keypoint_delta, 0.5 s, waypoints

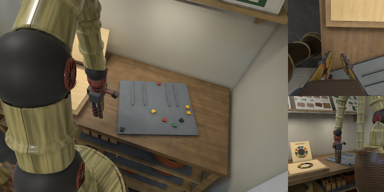R -128 816 565, -1 100 1, 24 -1 97, 32. Base. Camera 1768, 9 76 64, 99 -11 0

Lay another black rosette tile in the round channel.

R603515442501499498504500497
